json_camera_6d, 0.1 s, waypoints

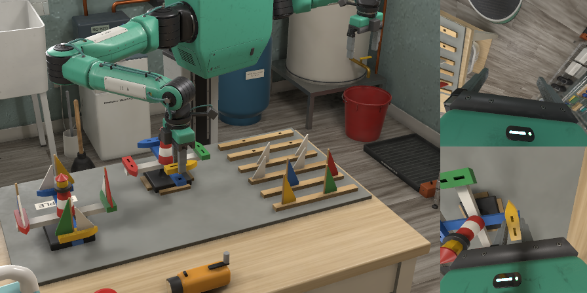R -108 49 1725, -1 87 49, 43 44 -79, 26. L 464 -314 2111, -1 87 49, 78 -30 54, 110. Base. Camera 1833, 1 -88 -48
{"right": {"position": [-0.108, 0.049, 1.725], "rotation": [0.904, -0.203, 0.375, 0.427, 0.443, -0.789], "gripper": 0.026}, "left": {"position": [0.464, -0.314, 2.111], "rotation": [-0.620, -0.385, 0.683, 0.784, -0.299, 0.544], "gripper": 0.110}, "base": [0.000, 0.000, 0.000]}

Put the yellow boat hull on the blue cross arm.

{"right": {"position": [-0.110, 0.052, 1.724], "rotation": [0.905, -0.200, 0.376, 0.426, 0.441, -0.790], "gripper": 0.000}, "left": {"position": [0.465, -0.313, 2.111], "rotation": [-0.620, -0.383, 0.685, 0.784, -0.294, 0.546], "gripper": 0.110}, "base": [0.000, 0.000, -0.001]}
